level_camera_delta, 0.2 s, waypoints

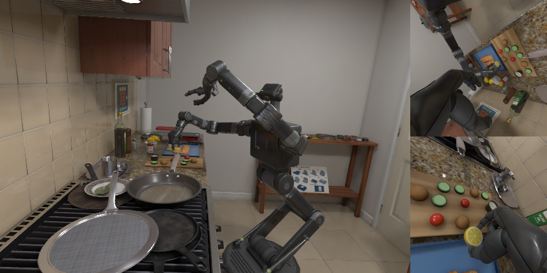R -165 438 1578, 0 100 -1, -52 -1 -86, 24, tips 15 20 124, 15 74 125, 7 44 63, -10 42 56, -22 42 51. L -62 92 1270, -85 40 34, -52 -49 -70, 66, tips 15 -6 124, 24 -88 125, 6 -87 126, -10 -40 66, -22 -39 60. Base. Camera 1417, 1 22 98, 100 -6 0

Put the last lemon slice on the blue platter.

R464502544501504500485t500508499i501492499m500500500r500500500l500500500 L500500500500500500501m500500500r500500500l500500500 B500500500
